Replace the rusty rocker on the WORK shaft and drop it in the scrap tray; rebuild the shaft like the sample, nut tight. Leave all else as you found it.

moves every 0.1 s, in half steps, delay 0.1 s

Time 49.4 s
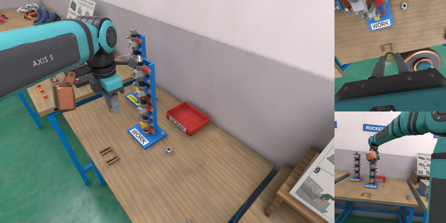C541 R456603365500600500565500424030

R498614452
R498614452
R498614452
R496612452
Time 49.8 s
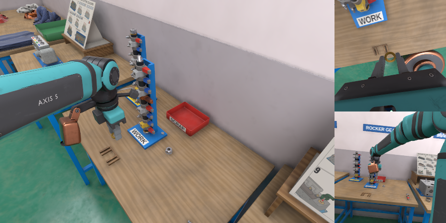C541 R455622358500600500565500424030

R496612454
R498610458
R497604466
R499592478
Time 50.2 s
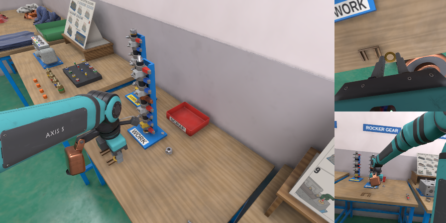C541 R455643350500600500565500424030

R498576488
R500554494
R498534496
hold
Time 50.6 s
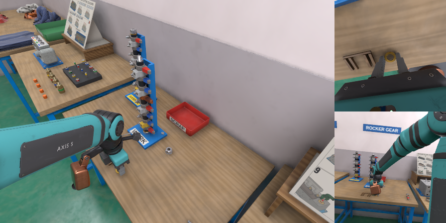C541 R455656348500600500565500424030

R498504498
R500498500
hold
hold
R500498498502500500514
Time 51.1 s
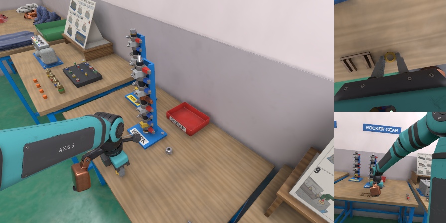C541 R455657348500600500565500424030

hold
hold
hold
R500492498
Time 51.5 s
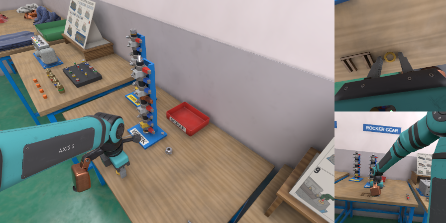C541 R455658348500600501565500424044

R500468498
R500436502500500498500
R502404512504500494500
R505384526508500490500
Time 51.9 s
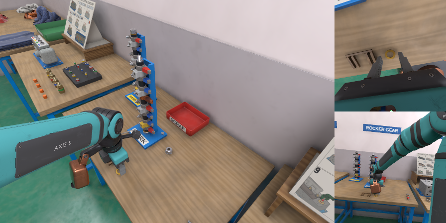C541 R455648349501600501565500424044

R510374540513500486500
R512374551513500484497
R514374557515500483500
R514374559517500481497
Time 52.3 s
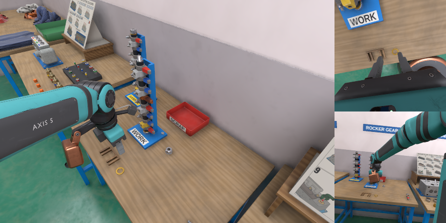C541 R457626357510599509565500424041

R514372557517500481500
R512374557517500481500
R514374557517502483500
R512374557517500483500
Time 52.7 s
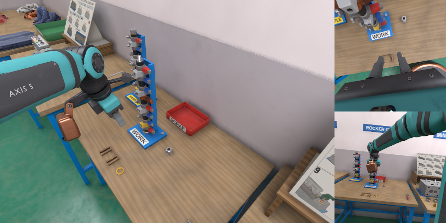C541 R459606367520596517565500424038

R514372557515500481500
R514372557515500481500
R516374557517500481500
R518380557517500483500
